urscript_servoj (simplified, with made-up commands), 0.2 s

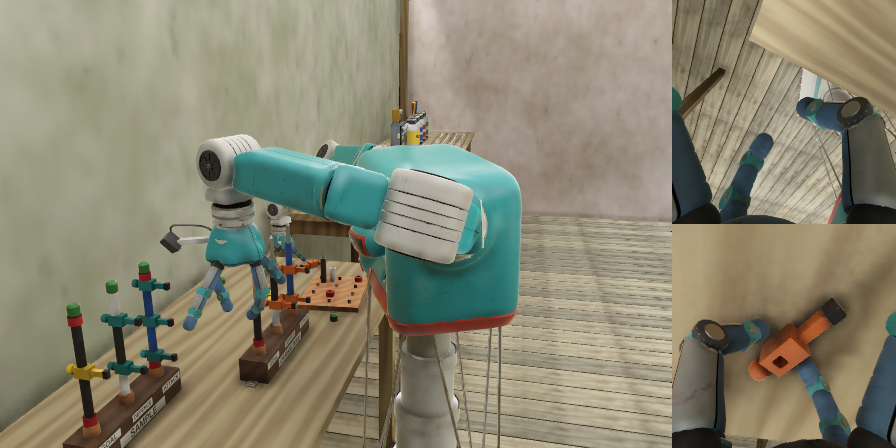R joints 38 85 -90 52 131 -49 14, 287 -747 15, 0 -1 -100, 59 -81 0, 35, tips 0 -24 123, 96 0 108, 0 24 123, -95 0 110. L joints 93 89 -71 114 -69 95 5, 389 360 367, 0 0 -100, 75 -66 0, 30, tips 0 22 123, 96 0 109, 0 -22 123, -96 0 108. Torso joints 430. Base. Camera 352 1196 728, -12 -95 -28, -99 13 -2
right: servoj([0.6690, 1.4916, -1.5765, 0.9155, 2.2835, -0.8478, 0.2500])
right: rq_move(185)
right: set_thumb([0.000, -0.024, 0.123])
right: set_index([0.096, 0.000, 0.108])
right: set_middle([0.000, 0.024, 0.123])
right: set_ring([-0.095, 0.000, 0.110])
left: servoj([1.6146, 1.5620, -1.2445, 1.9941, -1.2085, 1.6628, 0.0857])
left: rq_move(194)
left: set_thumb([0.000, 0.022, 0.123])
left: set_index([0.096, 0.000, 0.109])
left: set_middle([0.000, -0.022, 0.123])
left: set_ring([-0.096, 0.000, 0.108])
set_torso([0.430])
set_base([0.000, 0.000, 0.0000])

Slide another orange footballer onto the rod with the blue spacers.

right: servoj([0.6693, 1.4927, -1.5768, 0.9170, 2.2828, -0.8476, 0.2510])
right: rq_move(189)
right: set_thumb([0.000, -0.022, 0.123])
right: set_middle([0.000, 0.022, 0.123])
right: set_ring([-0.096, 0.000, 0.108])
left: rq_move(193)
left: set_index([0.096, 0.000, 0.108])
